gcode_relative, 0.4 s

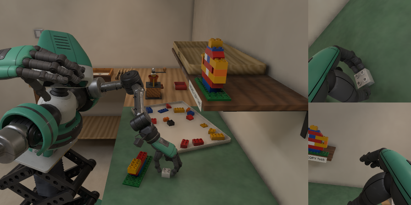R 404 -441 464, 58 42 -70, 80 -12 59, 96, tips 15 -12 123, 21 106 124, 4 106 125, -13 107 122, -28 104 102. L 593 -123 21, 0 0 -100, -100 2 0, 38, tips 15 -20 124, 23 -73 125, 6 -73 125, -10 -41 66, -22 -39 59. Base. Camera 683 -865 621, -17 91 -39, 98 19 1

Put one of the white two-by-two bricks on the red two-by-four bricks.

T2 G91 G1 X-0.5 Y-0.4 Z-0.9 A0.1 B0.1 C0.0 S35.1
T2 M100 (thumb) 0.0 3.3 1.0
T2 M100 (index) 0.0 -0.3 0.9
T2 M100 (middle) 0.0 -0.2 1.3
T2 M100 (little) 1.0 0.0 1.0
